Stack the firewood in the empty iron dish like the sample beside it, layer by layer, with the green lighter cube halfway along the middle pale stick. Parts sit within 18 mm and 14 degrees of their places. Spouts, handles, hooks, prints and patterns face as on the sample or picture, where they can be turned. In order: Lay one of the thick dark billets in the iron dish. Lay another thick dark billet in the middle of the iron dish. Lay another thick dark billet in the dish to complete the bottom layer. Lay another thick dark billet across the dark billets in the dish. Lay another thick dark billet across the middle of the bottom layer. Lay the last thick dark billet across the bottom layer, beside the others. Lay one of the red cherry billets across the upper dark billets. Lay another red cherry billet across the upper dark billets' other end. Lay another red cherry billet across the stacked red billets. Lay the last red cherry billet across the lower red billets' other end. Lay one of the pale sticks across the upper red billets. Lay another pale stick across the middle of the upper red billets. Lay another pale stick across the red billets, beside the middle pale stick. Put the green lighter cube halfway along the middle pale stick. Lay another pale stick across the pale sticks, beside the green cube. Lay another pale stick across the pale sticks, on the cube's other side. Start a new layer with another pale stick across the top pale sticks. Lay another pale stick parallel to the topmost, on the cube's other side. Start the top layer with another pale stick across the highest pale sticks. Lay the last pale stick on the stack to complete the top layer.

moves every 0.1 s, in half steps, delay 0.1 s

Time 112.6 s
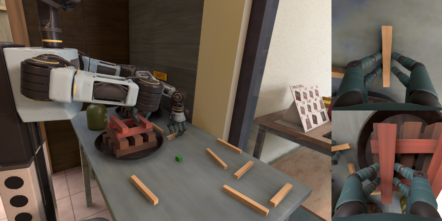C519 R475590463500600500417500444025t519480630i519521631m481520631r481479631e489540388 L524619484500600499569500428018t519517631i519483631m481483631r481517631e453541501

Rt500495500i500506500m500507500r500495500 L498502499t500495500i500506500m500505500r500495500
R499500497t500493500i500506500m500507500r500494500 Lt500500499i500501500m500501500r500497500
R499486497t500495500i500503500m500504500r500496500 Lt500492496i500514494m500513494r500487494
R499470497 L498500499t500483491i500527485m500526486r500474486
R499448489t500500501 L498486499t500476488i500535478m500535479r500466479
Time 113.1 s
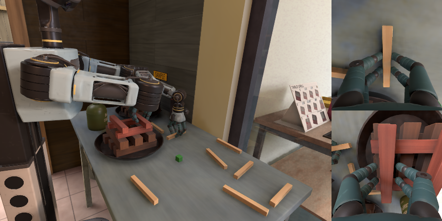C519 R476588463500600500417500444038t519473630i519527631m481527631r481473631e490539388 L524619484500600499569500428012t519514630i519486631m481486631r481514631e453541500

R501434475 L496466499t500478489
R507434445500498500500 L492436498m500533479
R512448416498496499500e524470422 L485408495
R518470388e526470391 L469388490500502500500
R520490370498496499500e520478374 L452378485500504500500
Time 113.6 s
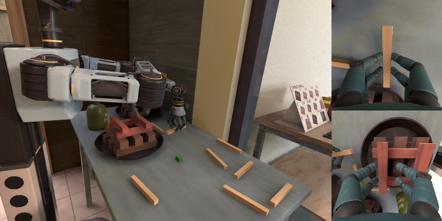C519 R477576452500600500418500442037t519473631i519527631m481527631r481473631e493533378 L523606484500600500569499428011t519514630i519486631m481486631r481514631e451534507

R521510360497496501500e509492363 L431380480499506502500
R519524357497494501500 L414388475501506503500
R519532359 L398402472501508503500
R519540359497494501500 L386416469499508502500
R520546362 L377430466499510502500
